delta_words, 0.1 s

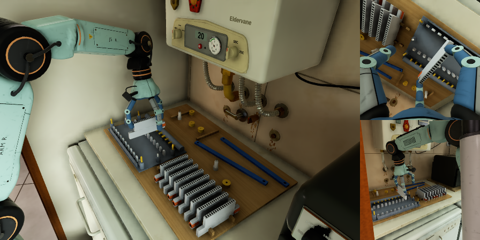R -94 442 695, 14 97 -21, -54 25 81, 111, tips 0 -63 146, 56 31 147, -56 31 147. Base. Camera 580, 1 53 85, 100 -1 0

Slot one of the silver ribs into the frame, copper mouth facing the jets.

R left 33 away 43 tipaway 0 close 15t500500500i492498500m507499501 B500500500
